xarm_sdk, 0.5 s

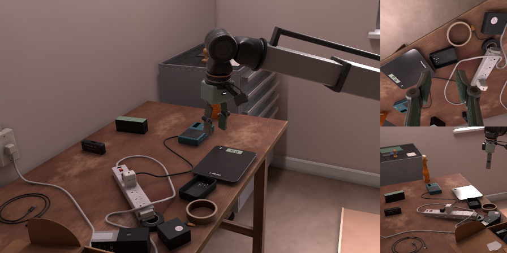R 895 -172 266, 3 -12 -99, 96 28 0, 40. Base. Camera 1261 694 694, -29 -86 -41, -94 34 -5
arm.set_servo_cartesian([895.0, -172.5, 265.8, -180.0, 6.9, 106.0])
arm.set_gripper_position(353)
base.move(0.0, 0.0, 0.0)

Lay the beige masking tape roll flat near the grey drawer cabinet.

arm.set_servo_cartesian([895.0, -163.3, 211.3, -162.4, 12.9, 158.3])
base.move(0.2, 0.2, 0.0)
